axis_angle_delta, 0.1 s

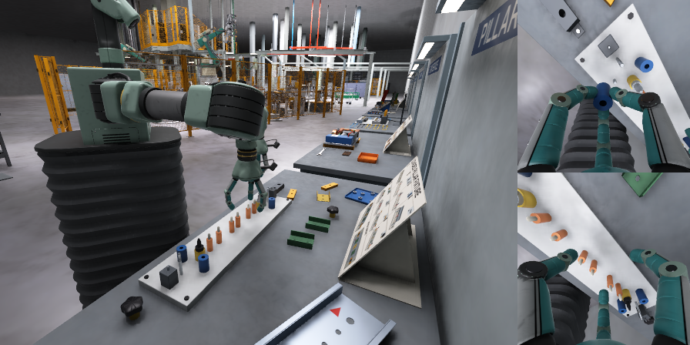R 376 -258 133, 0 0 -100, -50 -86 0, 85, tips 0 -51 147, 44 25 146, -44 25 146. L 497 -23 142, 0 0 -100, 51 -86 0, 21, tips 0 18 146, 16 -9 147, -16 -10 147. Base. Camera 144 -950 492, 34 88 -33, 93 -36 1

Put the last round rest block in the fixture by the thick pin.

right position: 0.0 0.0 0.0; gripper: 8.6; index: 0.0 0.0 0.0; middle: 0.0 0.0 0.0
left position: -2.1 -3.1 -3.8; rotation: -0.02 0.01 1.00 8.2; gripper: 0.6; thumb: 0.0 -1.3 -0.6; index: -1.7 1.1 -1.0; middle: 1.7 0.8 -0.9
base: 0.0 0.0 0.0
